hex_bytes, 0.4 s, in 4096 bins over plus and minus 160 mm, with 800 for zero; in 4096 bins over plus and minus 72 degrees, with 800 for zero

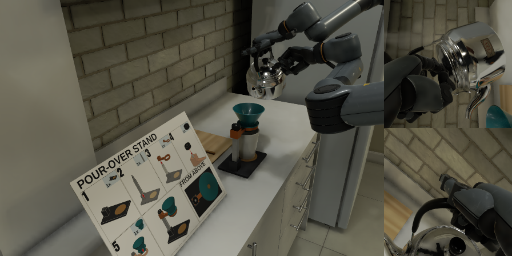R 229 305 1097, -15 97 18, -81 -22 54, 0, tips 67 95 78, 25 45 64, 6 45 56, -14 42 50. L 282 324 1011, -78 63 3, 16 24 -96, 0, tips 35 -77 94, 30 -111 120, 6 -40 65, -13 -37 59. Base. Camera 1466, -2 45 89, 100 5 0

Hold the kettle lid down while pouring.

8008008008027FE7FBFFF8008008008008008008008008008008008007FB800802800800800FFF80080080080080480E800800800800800800800800800
